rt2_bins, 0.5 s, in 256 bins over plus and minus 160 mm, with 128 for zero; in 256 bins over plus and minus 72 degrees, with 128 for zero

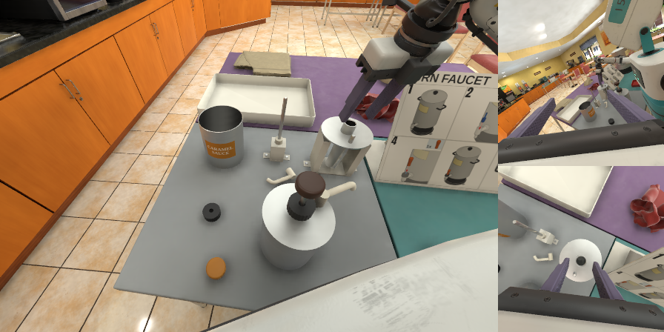R 441 -386 203, 23 -3 -97, -14 -99 0, 58. L 317 361 467, 37 -92 -10, -89 -33 -31, 128. Base. Head -17 50. Camera 144 -23 477, 61 -19 -77, -30 -96 0

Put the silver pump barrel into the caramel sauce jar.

0 134 127 95 128 128 128 140 128 128 128 128 128 128 0 128 128 128 128 128
